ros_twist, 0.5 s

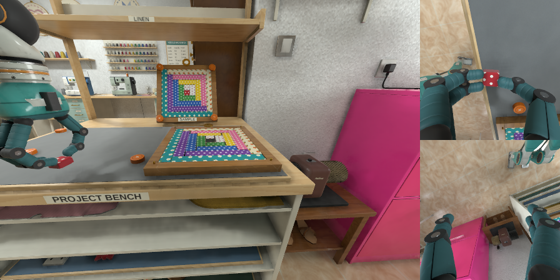R 294 -419 335, 0 0 -100, 0 100 0, 126, tips 0 -75 146, 12 74 147, -12 74 147. L 330 395 52, -4 -1 -100, 99 17 -4, 21, tips 0 21 129, 12 -18 131, -12 -18 131. Base. Head 18 22. Camera 188 28 197, 88 28 -37, 30 -95 0

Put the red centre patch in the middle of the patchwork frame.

right_twist: {linear: {x: 0.000, y: 0.000, z: 0.000}, angular: {x: 0.00, y: 0.00, z: 0.00}}
right_gripper: {position: 0.126}
right_thumb: {thumb_x: 0.000, thumb_y: 0.000, thumb_z: 0.000}
right_index: {index_x: 0.000, index_y: 0.000, index_z: 0.000}
right_middle: {middle_x: 0.000, middle_y: 0.000, middle_z: 0.000}
left_twist: {linear: {x: 0.182, y: -0.180, z: 0.019}, angular: {x: 0.01, y: -0.03, z: 0.14}}
left_gripper: {position: 0.006}
left_thumb: {thumb_x: 0.000, thumb_y: -0.003, thumb_z: -0.002}
left_index: {index_x: 0.000, index_y: 0.002, index_z: 0.000}
left_middle: {middle_x: 0.000, middle_y: 0.003, middle_z: -0.001}
cmd_vel: {linear: {x: 0.000, y: 0.000}, angular: {z: 0.000}}
head: {pan: 0.00, tilt: 0.00}
